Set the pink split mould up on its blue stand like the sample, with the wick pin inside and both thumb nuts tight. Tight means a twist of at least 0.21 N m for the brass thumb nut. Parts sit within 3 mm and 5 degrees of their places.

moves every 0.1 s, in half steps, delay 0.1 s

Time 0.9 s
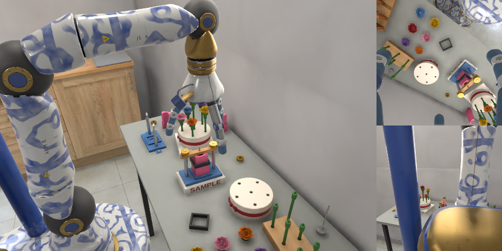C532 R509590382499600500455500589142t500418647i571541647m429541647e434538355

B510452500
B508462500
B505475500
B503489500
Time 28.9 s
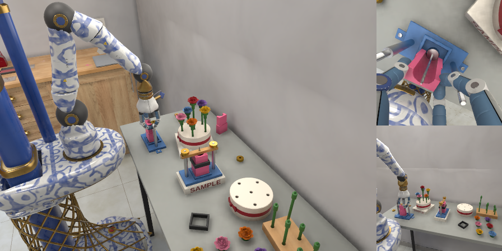C532 R451659505498600505537505407029t500445653i507502645m495503644e399539481

R498510499
R498510499
hold
R500498500
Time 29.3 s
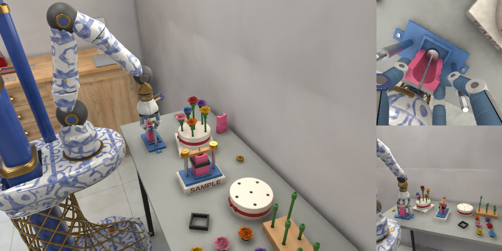C532 R450661505498600505537505407029t500445653i507502644m495503644e399539481

Ri494500500m502499500
Ri491500499
Ri491501499m503498499
Ri490498497m503497498
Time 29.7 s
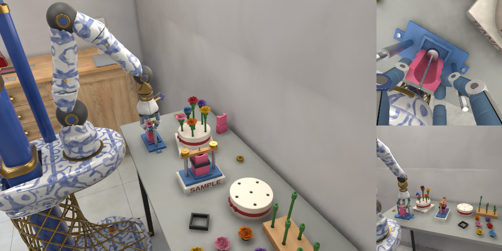C532 R450660505498600505537505407030t500447653i507505646m494505646e399539481

Ri493496496
Rt500482497i507501500m494501500
Rt500484497m494501500
Rt500486496i508502500
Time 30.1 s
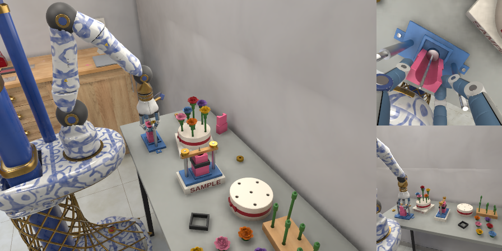C532 R450660505498600505537505407037t500441652i507506646m491506646e399539481

R500500500t500494495
Rt500497495
Rt500498495i501500500
Rt500498495
